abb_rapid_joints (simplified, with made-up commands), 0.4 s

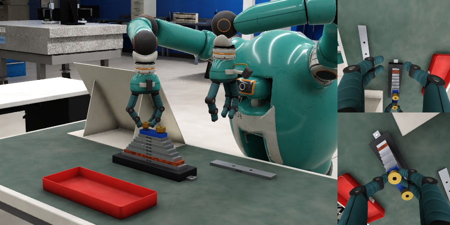R joints 118 43 -89 79 -72 84 77, 540 -59 140, 0 0 -100, -95 32 0, 19, tips 0 -18 146, 12 18 146, -12 18 146. L joints 137 69 -109 103 -61 77 62, 475 192 201, 1 -1 -100, 98 18 1, 42, tips 0 30 146, 12 -29 147, -12 -29 147. Torso joints 448. Base. Camera 1454 1155 499, -62 -75 -21, -77 64 1
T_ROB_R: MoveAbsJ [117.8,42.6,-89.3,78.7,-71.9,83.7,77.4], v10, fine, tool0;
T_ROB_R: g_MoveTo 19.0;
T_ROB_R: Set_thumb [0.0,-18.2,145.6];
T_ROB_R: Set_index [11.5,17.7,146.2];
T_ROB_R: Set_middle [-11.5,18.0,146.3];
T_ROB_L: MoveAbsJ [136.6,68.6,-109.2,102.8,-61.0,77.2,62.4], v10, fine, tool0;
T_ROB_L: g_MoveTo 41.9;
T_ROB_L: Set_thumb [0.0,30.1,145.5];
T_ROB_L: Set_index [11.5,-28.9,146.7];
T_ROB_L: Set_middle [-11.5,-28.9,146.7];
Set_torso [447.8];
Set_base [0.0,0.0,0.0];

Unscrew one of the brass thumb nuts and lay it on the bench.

T_ROB_R: MoveAbsJ [115.5,42.4,-85.2,78.6,-74.4,86.3,23.5], v50, fine, tool0;
T_ROB_R: g_MoveTo 4.3;
T_ROB_R: Set_thumb [0.0,-13.5,143.8];
T_ROB_R: Set_index [11.5,16.7,145.4];
T_ROB_R: Set_middle [-11.5,16.0,145.5];
T_ROB_L: MoveAbsJ [136.7,68.6,-109.2,102.8,-61.0,77.2,62.5], v10, fine, tool0;
T_ROB_L: Set_thumb [0.0,29.7,145.6];
T_ROB_L: Set_index [11.5,-28.5,146.4];
T_ROB_L: Set_middle [-11.5,-28.5,146.4];
Set_base [-0.1,-0.1,0.0];
